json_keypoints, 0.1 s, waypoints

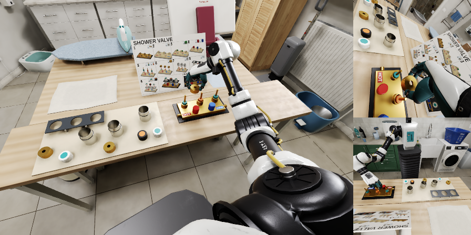R 546 -415 144, 0 0 -100, 77 64 -1, 37, tips 15 21 124, 25 73 125, 6 73 125, -10 43 56, -22 42 51. Base. Camera 81 -43 630, 54 -32 -78, -48 -88 2
{"arm": {"points": [546.9, -415.1, 264.3, 524.4, -433.7, 144.5, 568.3, -397.1, 144.2], "thumb": [14.9, 21.2, 124.1], "index": [25.0, 73.2, 125.3], "middle": [6.1, 73.5, 124.6], "ring": [-10.1, 43.1, 55.8], "little": [-21.9, 41.7, 51.1]}, "base": [0.0, 0.0, 0.000]}

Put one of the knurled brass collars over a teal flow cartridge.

{"arm": {"points": [522.9, -489.1, 263.8, 505.8, -503.4, 143.9, 538.7, -475.6, 143.6], "thumb": [18.0, 54.2, 112.9], "index": [21.9, 54.3, 120.4], "middle": [5.9, 56.2, 118.8], "ring": [-10.2, 43.4, 55.5], "little": [-21.0, 40.8, 51.0]}}
